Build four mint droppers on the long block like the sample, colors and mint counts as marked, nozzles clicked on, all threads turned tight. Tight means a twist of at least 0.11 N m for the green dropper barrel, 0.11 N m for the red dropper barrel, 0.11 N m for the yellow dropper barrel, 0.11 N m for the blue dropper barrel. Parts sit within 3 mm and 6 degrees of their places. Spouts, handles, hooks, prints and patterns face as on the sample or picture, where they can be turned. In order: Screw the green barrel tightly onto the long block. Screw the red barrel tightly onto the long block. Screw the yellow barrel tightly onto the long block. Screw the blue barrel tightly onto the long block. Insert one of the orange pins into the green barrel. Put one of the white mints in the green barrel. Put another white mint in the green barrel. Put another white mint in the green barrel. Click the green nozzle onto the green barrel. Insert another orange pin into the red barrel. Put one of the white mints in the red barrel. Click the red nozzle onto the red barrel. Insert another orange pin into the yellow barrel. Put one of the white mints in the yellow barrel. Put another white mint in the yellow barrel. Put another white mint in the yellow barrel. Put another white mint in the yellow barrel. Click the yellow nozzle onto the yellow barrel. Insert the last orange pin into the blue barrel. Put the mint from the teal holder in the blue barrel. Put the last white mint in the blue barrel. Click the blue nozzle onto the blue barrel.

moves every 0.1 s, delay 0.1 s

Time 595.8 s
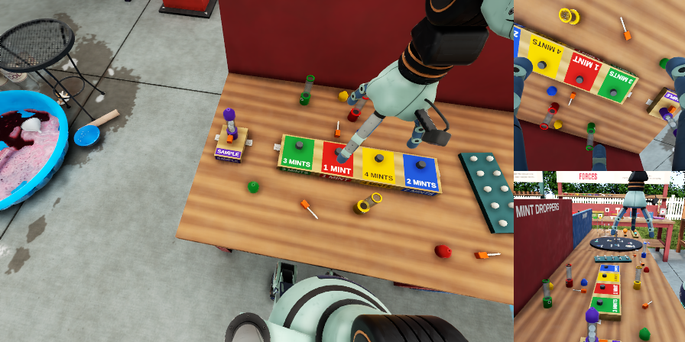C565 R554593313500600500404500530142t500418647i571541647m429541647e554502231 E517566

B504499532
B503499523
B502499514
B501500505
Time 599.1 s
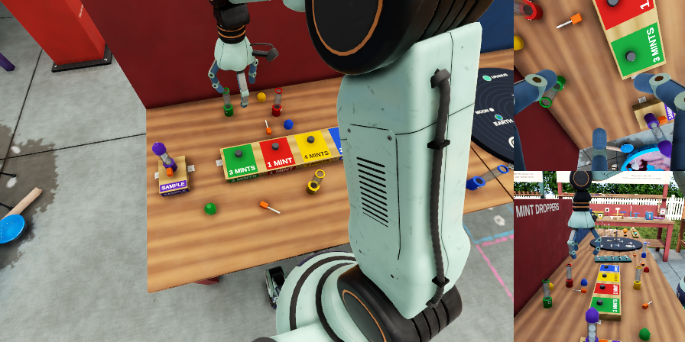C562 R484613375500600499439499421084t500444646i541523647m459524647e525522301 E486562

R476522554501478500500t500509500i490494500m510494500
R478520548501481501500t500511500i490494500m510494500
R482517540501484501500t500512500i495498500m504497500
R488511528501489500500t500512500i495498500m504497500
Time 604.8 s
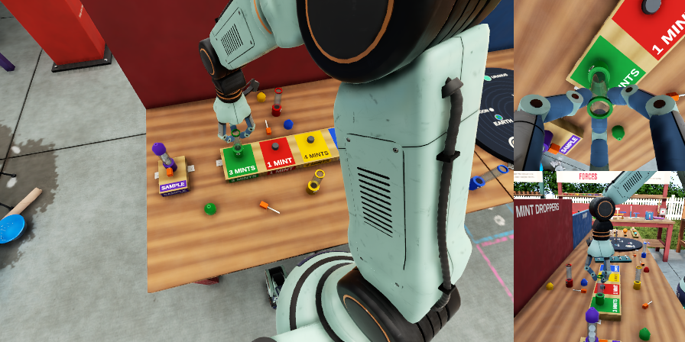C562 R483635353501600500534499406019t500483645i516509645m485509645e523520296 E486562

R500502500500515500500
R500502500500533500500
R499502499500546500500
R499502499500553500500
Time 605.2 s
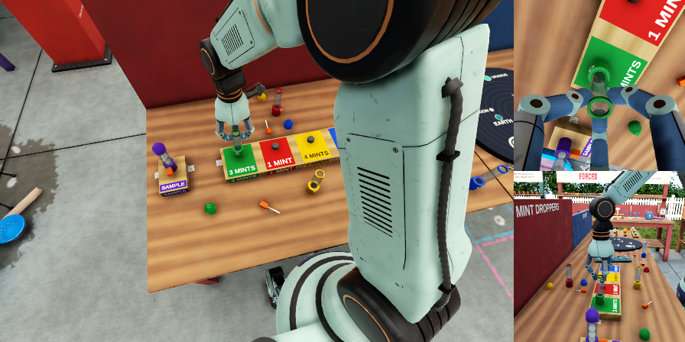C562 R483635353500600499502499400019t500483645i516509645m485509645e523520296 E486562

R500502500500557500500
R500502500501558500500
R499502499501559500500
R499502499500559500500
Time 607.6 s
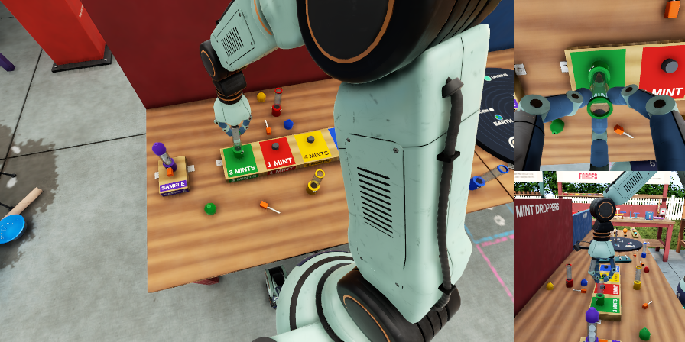C562 R483635353500600500590500456019t500483645i516509646m485509645e523520296 E486562

R500501500500522500500t500497500i502502500m497501500
R500501500500508500500t500495500i503502500m496502500
Rt500491500i506504500m493504500
R500500500500497500500t500493501i506504501
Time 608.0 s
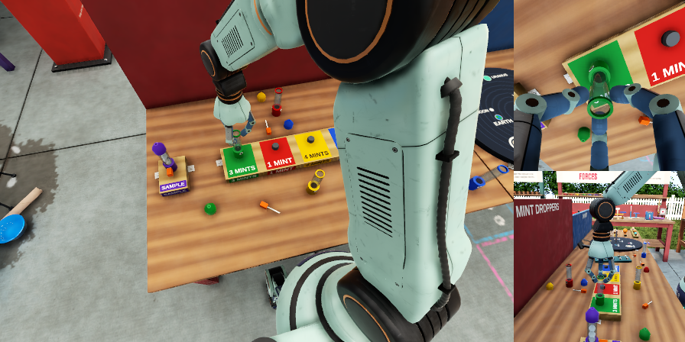C562 R483635353500600500574500433028t500478646i519511646m481511646e523520296 E486562

R500500500500483500500m496502501
R500500500500468500500
R500500500500455500500
R500500500500447500500
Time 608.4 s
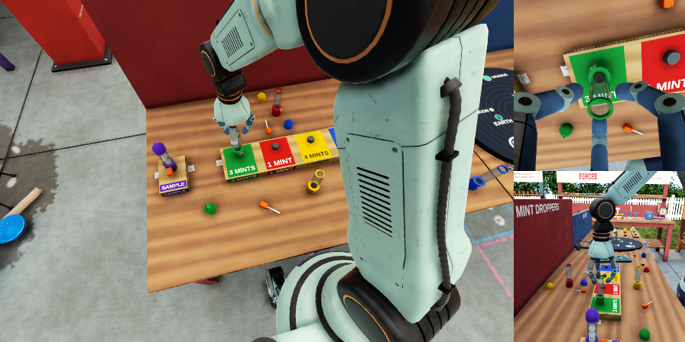C562 R483635353500600500592500461039t500472646i524514647m476514647e523520296 E486562

R500500500500443500500
R500500500499441500500
R500500500499441500500
R500500500500442500500
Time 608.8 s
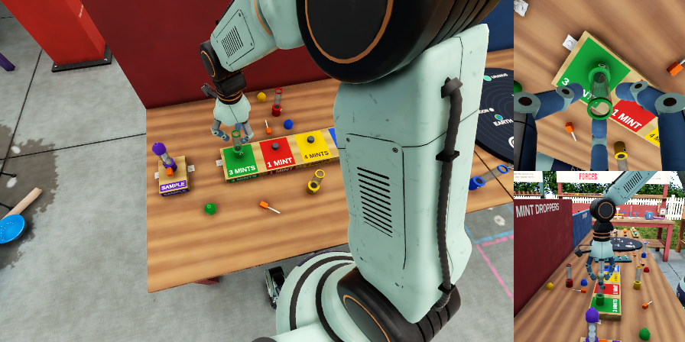C562 R483635353500600500589500545040t500472647i524514647m476514647e523520296 E486562

R501500500500443500500
R501500500500442500500
R500500500499442500500
R500500500499442500500
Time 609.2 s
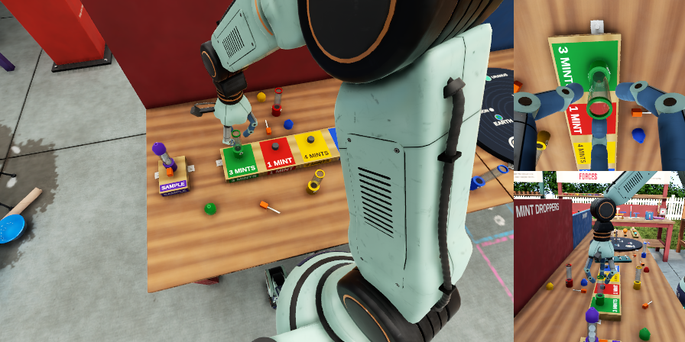C562 R483635353500600501523499597040t500472647i524514647m476514647e523520296 E486562

R500501500500441500500
R500500500500441500500
R500500500500442500500
R500500500499442500500
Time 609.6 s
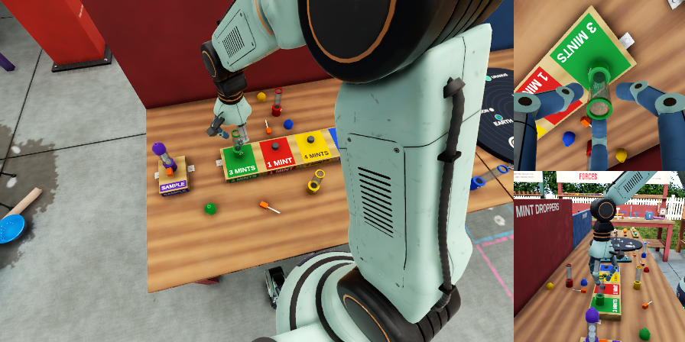C562 R483635353499600500439499579040t500472647i524514647m476514647e523520296 E486562

R500500500499442500500
R500500501500442500500
R500500500500442500500
R500500500500442500500
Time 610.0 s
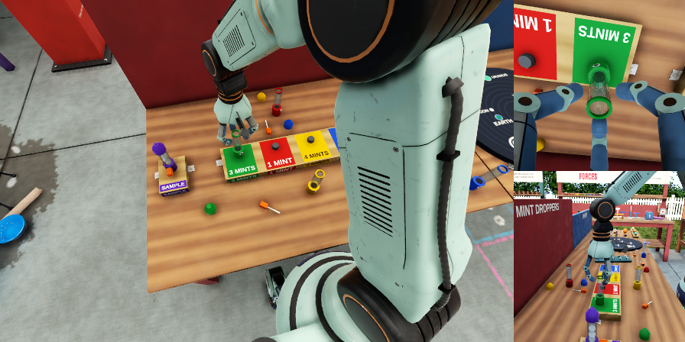C562 R483635353499600500400499504040t500472647i524514647m476514647e523520296 E486562

R500500500500442500500
R500500500500441500500
R500500500500442500500
R500500500500443500500
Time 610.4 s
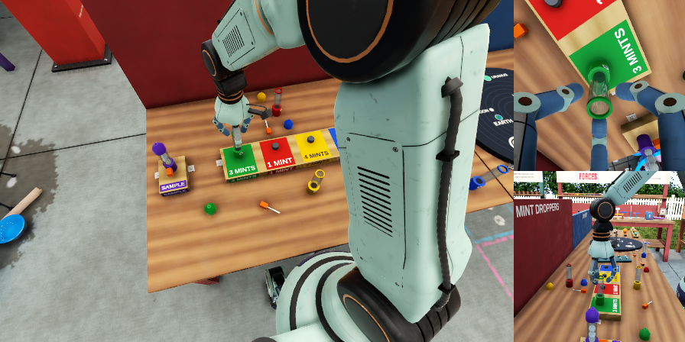C562 R483635353499600500433499425040t500472647i524514647m476514647e523520296 E486562

R500500500500442500500
R500500500500443500500t500506500i494497500m505497500
R500500500500451500500t500512500i489494500m511494500
R500500500500461500500t500512500i489494500
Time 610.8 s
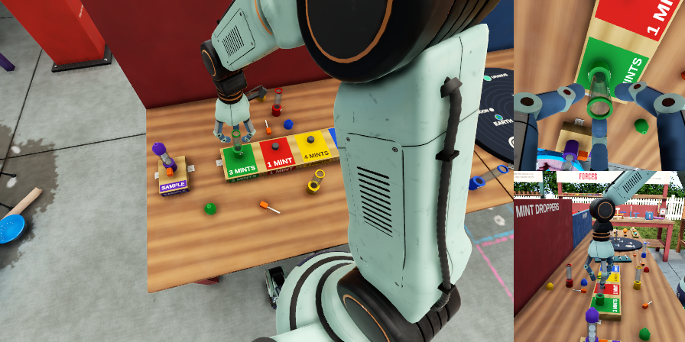C562 R483635353500600500512500401033t500476647i522513647m478512647e523520296 E486562

R500500500500478500500t500506498i491495496m509495496
R500500500500492500500t500513493i482489489m518490489
Rt500521487i473483480m527485480
Rt500522487i472483480m528484480
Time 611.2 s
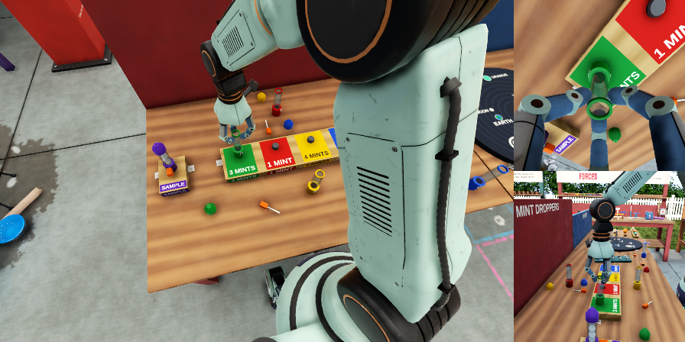C562 R483636353500600500540500408020t500482646i515510646m484509646e523520296 E486562

hold
Ri473483480
R500498500
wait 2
R500498500500515500500
R500498500500532500500
R500498500500544500500
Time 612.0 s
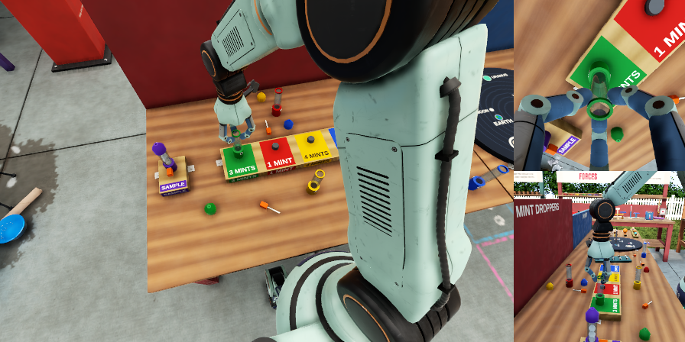C562 R483636353500600500531500405019t500483645i515509646m485509646e523520296 E486562

R500498500500551500500
R500498500500553500500
R500498500501554500500
R500498499501555499500
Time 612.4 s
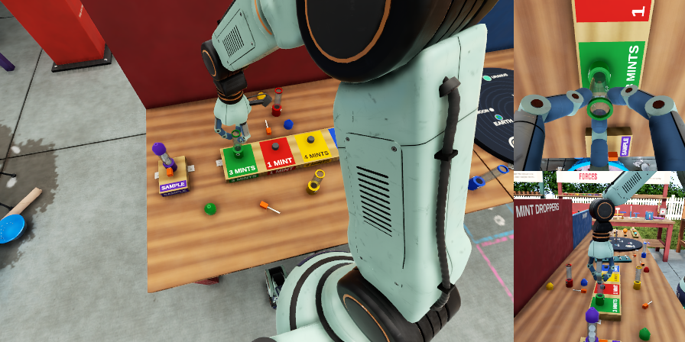C562 R483636353500600499460499408019t500483645i515509646m485509646e523520297 E486562

R500498499500556500500
R500498500500556500500
R500498500500555500500
R499498500501555500500
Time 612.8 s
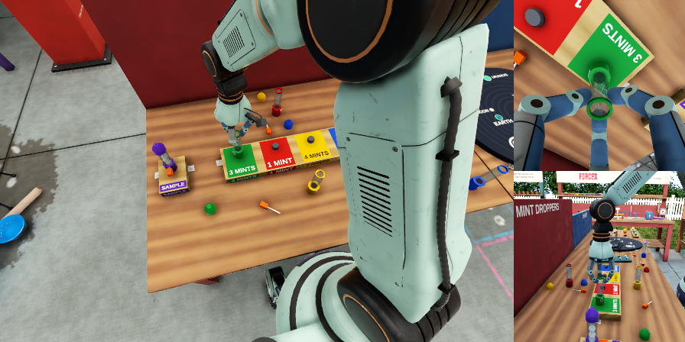C562 R484636353500600500405500469019t500483646i515509646m485509646e523520296 E486562

R500498500501554500500
R500498500500555500500
R500498500500556500500
R500498500501555500500
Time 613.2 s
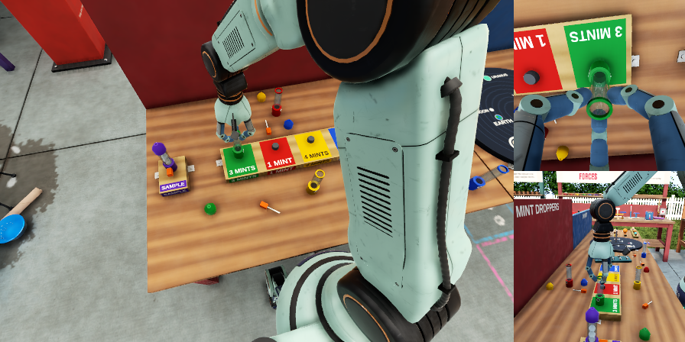C562 R484636353500600500413500549019t500482646i515509646m485509646e523520296 E486562

R499498500501554500500
R499498500500555500500
R500498500500555500500
R500498500501556500500
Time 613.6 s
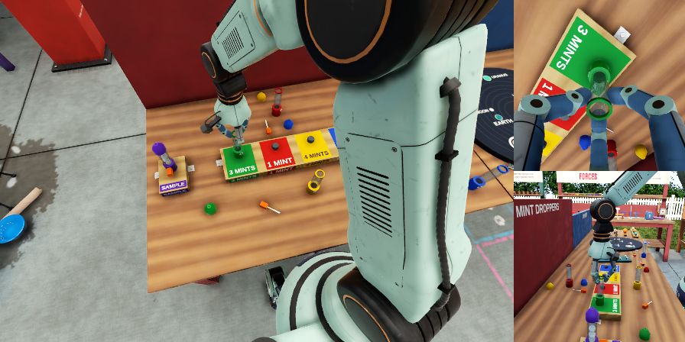C562 R483636353500600500477500597019t500482646i515509646m485508646e523520296 E486562

R500498500501554500500
R500498500501555500500
R500498500500554500500
R500498500500547500500
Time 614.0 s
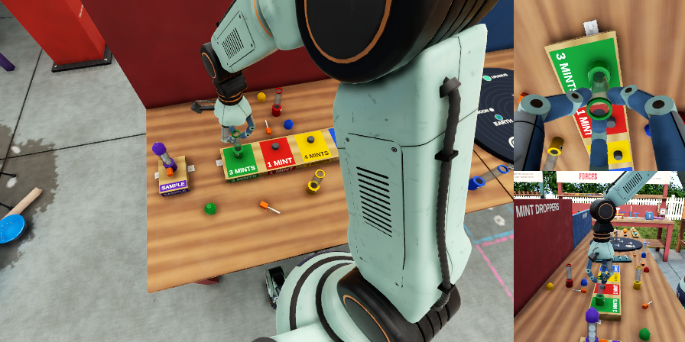C562 R484636353500600501557499582019t500482646i515509646m485508646e523520296 E486562

R500498500501537500500
R500498500501521500500
hold
hold
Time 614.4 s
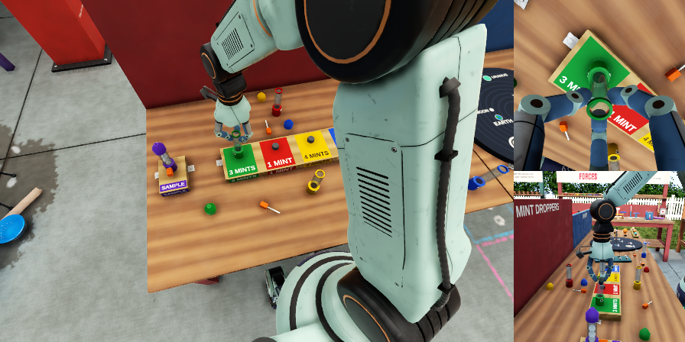C562 R483636353500600501592499540019t500483646i515509646m485508646e523520296 E486562

hold
R500497500t500512495i485491492m515492492
Rt500499500i499500500m501500500
Rt500498500i502501500m498501500
Rt500496499i503502499m497502499
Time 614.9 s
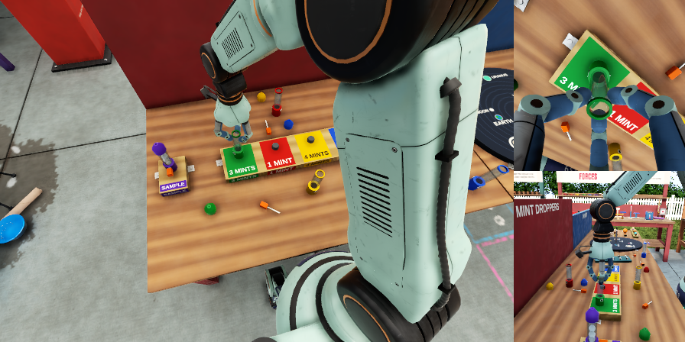C562 R483636353500600501592499540021t500481646i516510647m484509647e523520296 E486562

Rt500492499i508504499m494504499
R500500500499498500500t500492500m493504500
R500500500499485500500t500495501m495503501
R500500500500469500500i502501501
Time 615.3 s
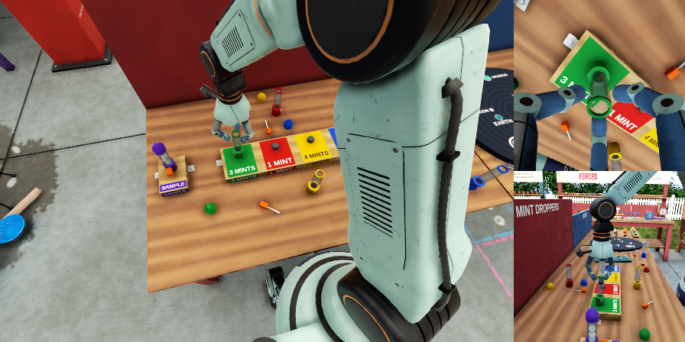C562 R483635353500600500591500541036t500473645i522513646m478513646e523520296 E486562

R500500499500455500500
R500500499500447500500
R500500500500445500500
R500500501499444500500
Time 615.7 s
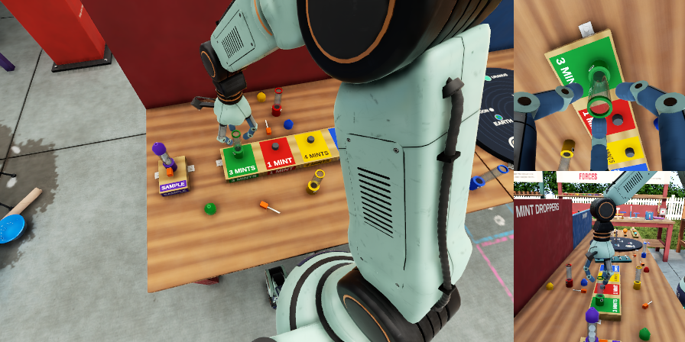C562 R483635353500600501550499586040t500472646i524514647m476514647e523520296 E486562

R500501500499443500500
R500501500500443500500
R500500500500442500500
R500500500499444500500
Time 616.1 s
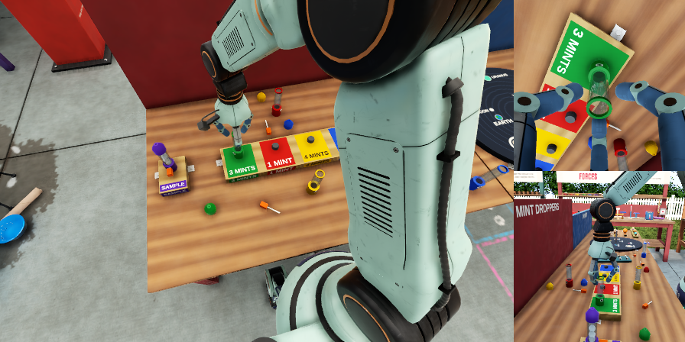C562 R483636353500600501467499594040t500472646i524514647m476514647e523520296 E486562

R500500500499443500500
R500500500500444500500
R500500500500443500500
R500500500500443500500
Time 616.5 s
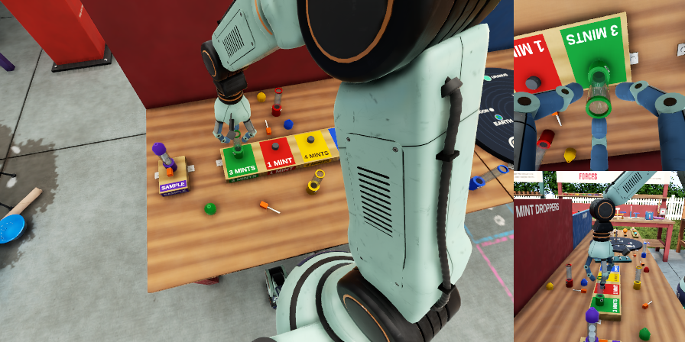C562 R483636353499600500407499538040t500472646i524514647m476514647e523520296 E486562

R500500500500443500500
R500500500500443500500
R500500500500443500500
R500500500500445500500t500505500i494497500m505497500
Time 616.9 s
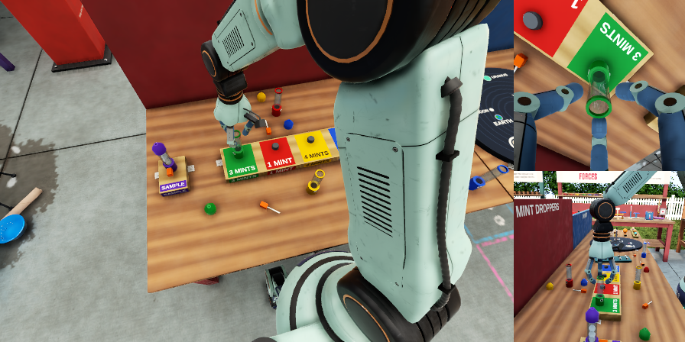C562 R483636353499600500412499453040t500472646i524514647m476514647e523520296 E486562

R500500500500452500500t500511500i489494500m511494500
R500500500500462500500t500511500i489494500m511494500
R500500500500478500500t500503499i495497498m505498498
R500500500500493500500t500509495i487492492m512493493
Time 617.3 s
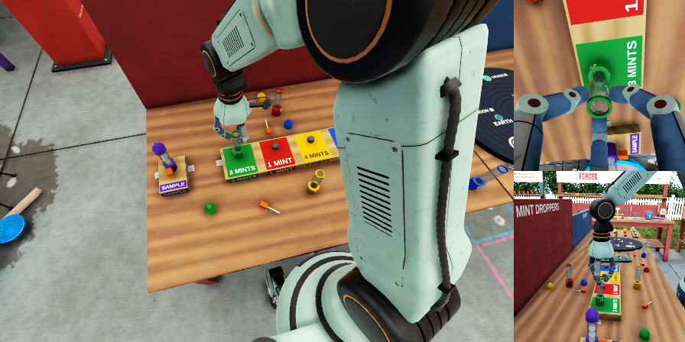C562 R483636353500600500465500407023t500480647i517510648m483510647e523520296 E486562

Rt500518490i477486484m522487485
Rt500516492i480487487m520489488
R500499500500502500500
R500499500500513500500
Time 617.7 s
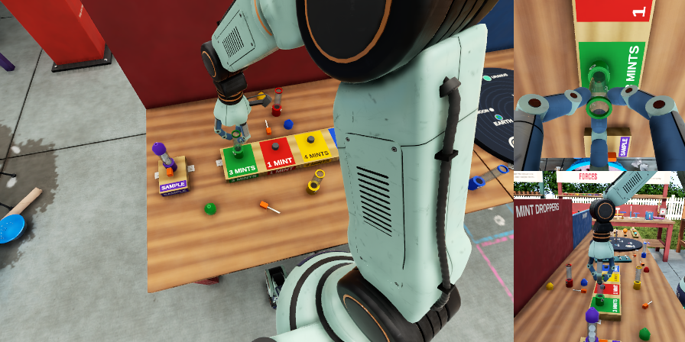C562 R483636353500600500470500404020t500481645i515509646m485509646e523520297 E486562

R500499501500525500500
R500499500500530500500i480489488m518489489
R500499500500531500500
R500499500500528500500
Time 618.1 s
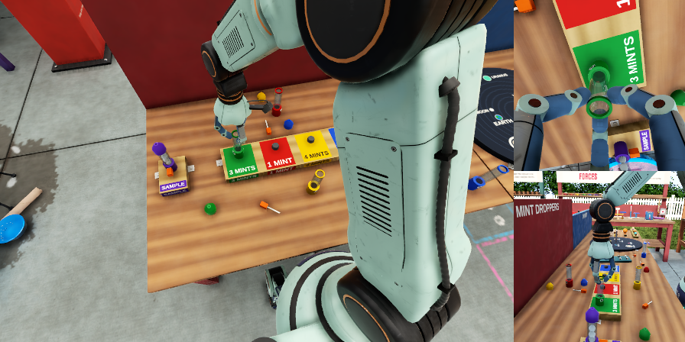C562 R483636353500600500442499418020t500481645i516508646m485509646e523520297 E486562

R500499500500525500500
R500499500500523500500
R500499500500523500500
R500499500500522500500m517488489
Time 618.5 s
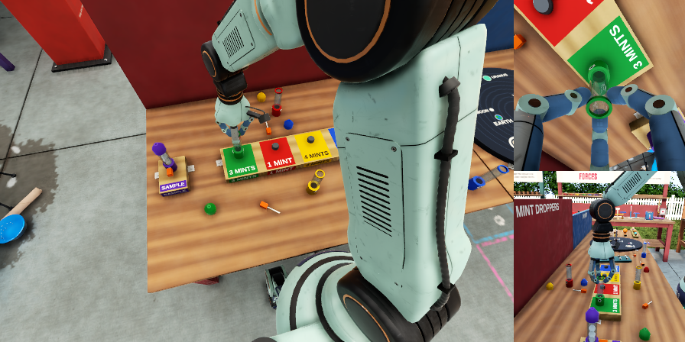C562 R483636353499600499415499447020t500481645i516508646m485509646e523520297 E486562

R500499500500522500500
R501499500500523500500
R501499500500523500500
R500499499500523500500t500517491i476489485m519485487
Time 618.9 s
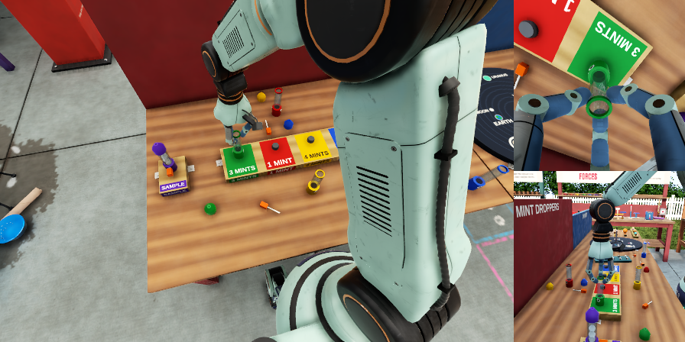C562 R483636353499600500402499478020t500481645i517508646m486510646e523520297 E486562

R500499499500522500500t500520489i473488482m521483484
R500499499500516500500t500522488i470487480m523481482
R500499499500511500500i470488480
R500499499500509500500m522481482
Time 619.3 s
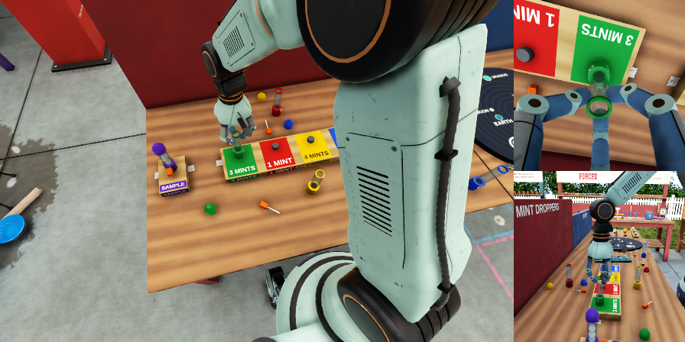C562 R483636353499600500400499509019t500482645i517507646m487510645e523520296 E486562

R500500500500500500500i469489480m521480482
hold
hold
hold
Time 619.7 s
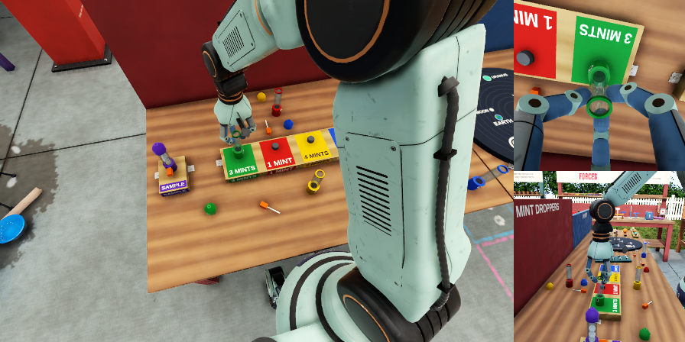C562 R483636353499600500401499512019t500482645i517506646m487510645e523520297 E486562

Ri468490480m520479483
R500500499500500500500
R500499499500490500500
R500499499500476500500
R500500500500464500500
R500499500500455500500
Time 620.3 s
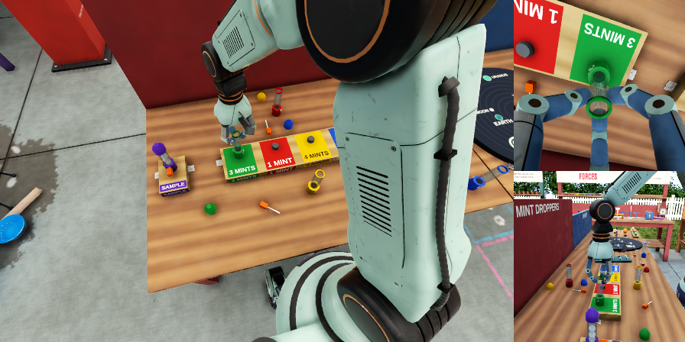C562 R483636353499600499400499494019t500482645i515509646m485508646e523520297 E486562

R500499501501450500500t501522488i474485481m526484481
R499499502500448501500i478482482m529488481
R499499502500449501500i482478483m530492482
R498498502500448500500i484476484m532495482
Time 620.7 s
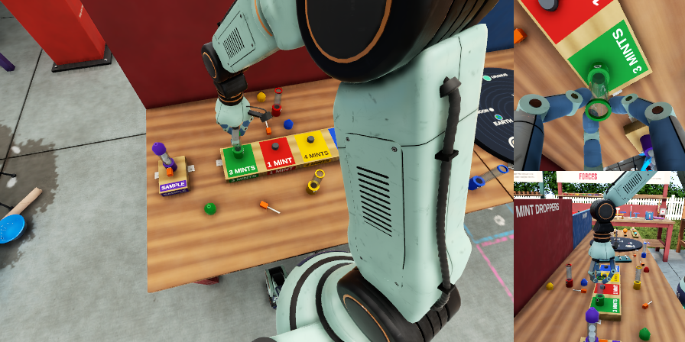C562 R484636352500600499429499429020t500482645i507515644m480500645e523520297 E486562

R498498501500448500500i484475483m532495482
R499499501500448500500t500519490i481479484m528491484
R500499501500455500500t500509496i490490494m512495494
R500499500500462500500t500499500i497501499m498498500
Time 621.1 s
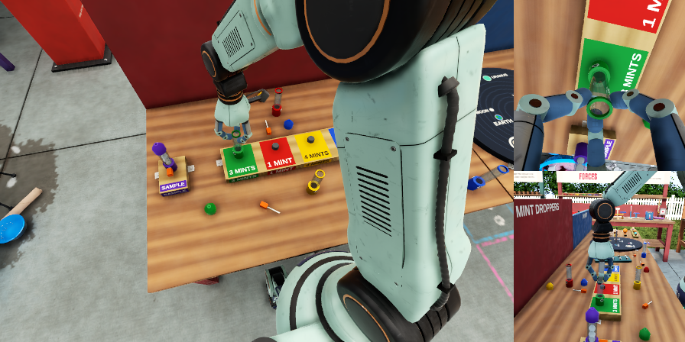C562 R483636353500600499500499400019t500482645i512513646m483504645e523520297 E486562

R499499500500475500500t500497500i499502499m496499500
R499500500500490500500t500496500i501503499m495500500
Rt500492500i509502500m494506500
R500500500t500494501i511502501m496508501
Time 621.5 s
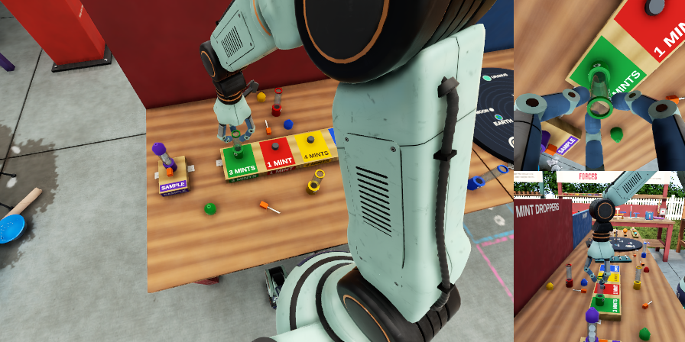C562 R483636353500600500537500407026t500479645i512517645m479503645e523520297 E486562

R500500500500512501500t500496501i510498501m498508501
R501500500500527500500m500505501
R501500500500541500500i502497500m500503500
R500500500501552500500t500499500m500502500
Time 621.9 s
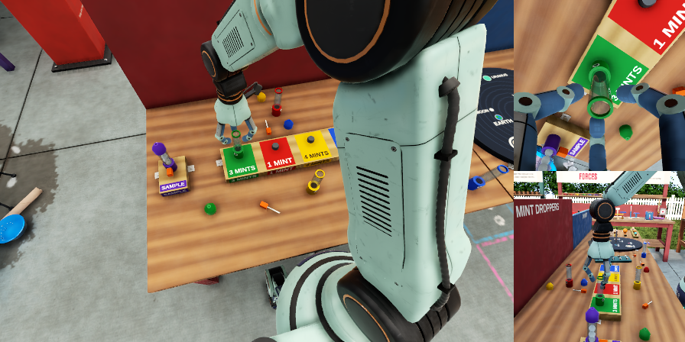C562 R483636353500600500519500402039t500473646i523516646m476512646e523520297 E486562

R500500500501557500500
R500500499500558500500m500501500
R500500499500557500500
R501500500500558500500
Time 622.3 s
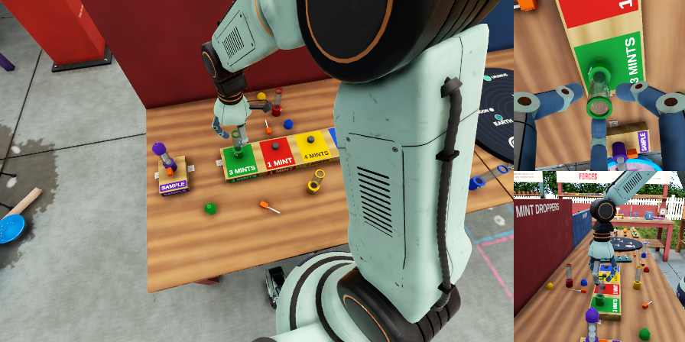C562 R483636353500600500440500420040t500472646i524515646m476513646e523520296 E486562

R500500500500559500500
R500500500500558500500
R500500500500557500500
R500500500500558500500
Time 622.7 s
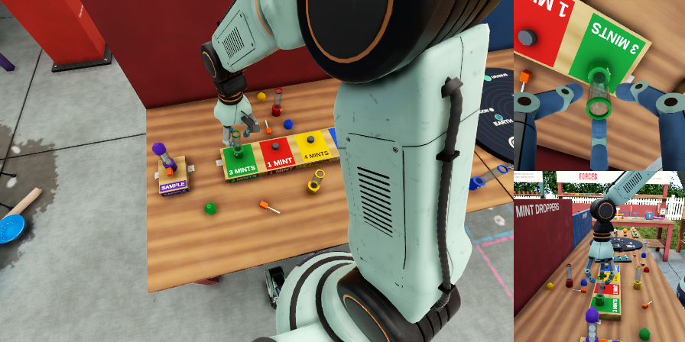C562 R483636353500600500400500494040t500472646i524514646m476514646e523520296 E486562

R500500500500558500500
R500500500501558500500
R500500500501558500500
R500500500500558500500
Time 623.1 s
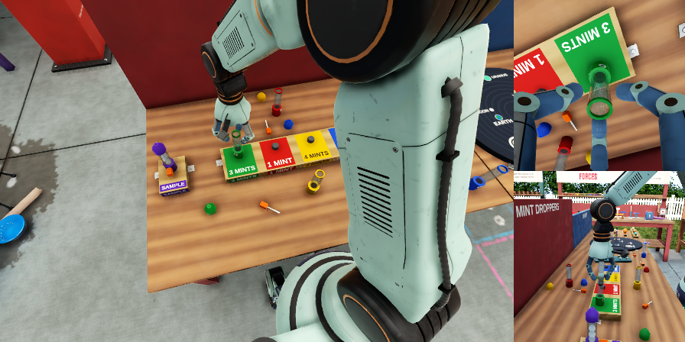C562 R484636353500600500432500573040t500472646i524514646m476514646e523520296 E486562

R500500500500557500500
R500500500500558500500
R500500500500558500500
R500500500500558500500
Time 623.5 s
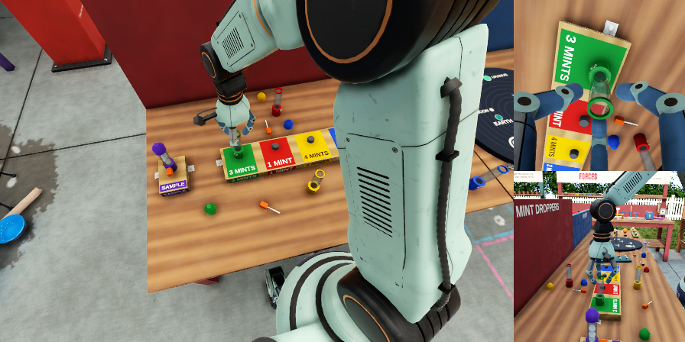C562 R484636353500600500513500599040t500472646i524514646m476514646e523520296 E486562

R500500500501558500500
R500500500501559500500
R500500500500558500500
R500500500500557500500
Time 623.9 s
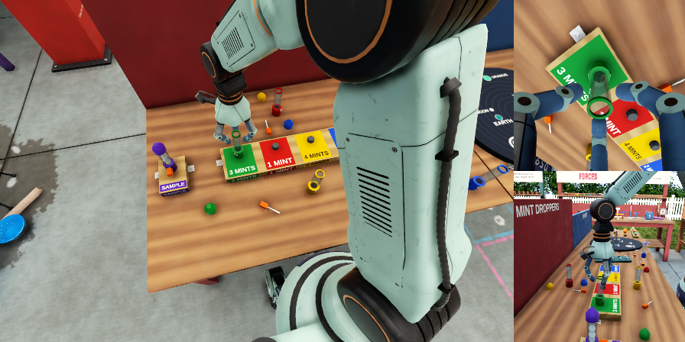C562 R483636353500600500585500553040t500472646i524514646m476514646e523520296 E486562

R500500500501558500500
R500500500501559500500t500502500i499499500m502499500
R500500500500552500500t500511500i490494500m510494500
R500500500500543500500t500511500
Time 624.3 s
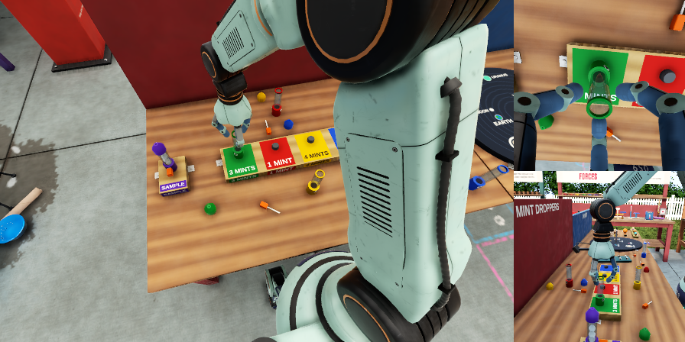C562 R483636353500600500595500469039t500472646i524514646m476514646e523520296 E486562

R500500500500528500500t500508500m507496500
R500500500500511500500t500506497i492495496m509495496
Rt500515492i481489488m519489488
Rt500523486i472484479m528484479
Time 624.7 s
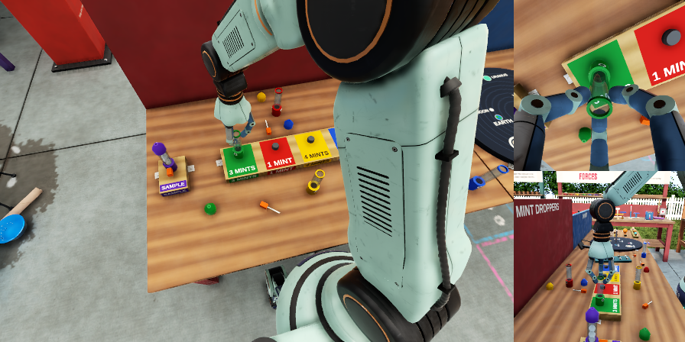C562 R483636353500600500573500432022t500481647i517510647m484509647e523520296 E486562

Rt500522487
Ri474485481m526485481
R500498500500495500500t500521488
R500498500500481500500
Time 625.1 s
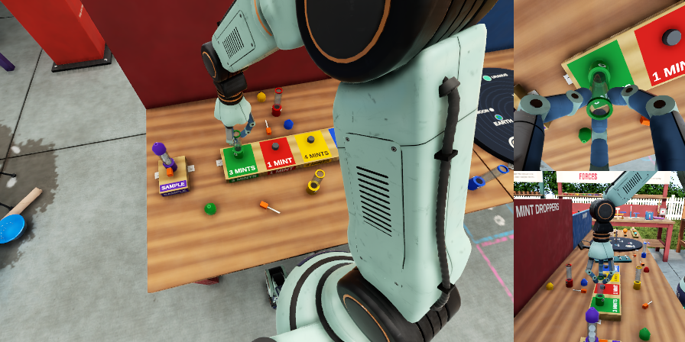C562 R483636353500600500574500432019t500482645i515509646m485509646e523520297 E486562

R500499500500466500500
R500498499500453500500
R500498500500445500500
R500499500500443500500
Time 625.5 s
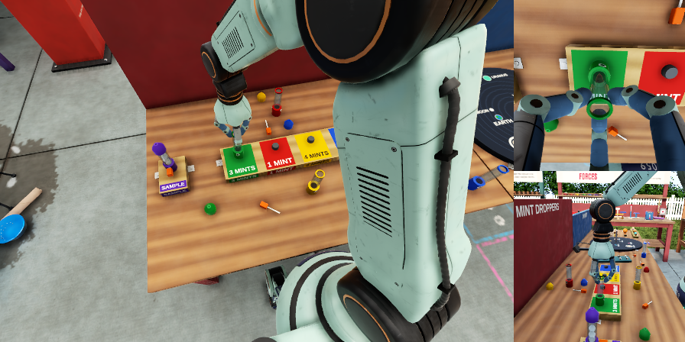C562 R483636352500600500598500483019t500483645i515509646m485508646e523520296 E486562

R500498500500442500500
R500498500499441500500
R500499500499442500500
R500499500500443500500
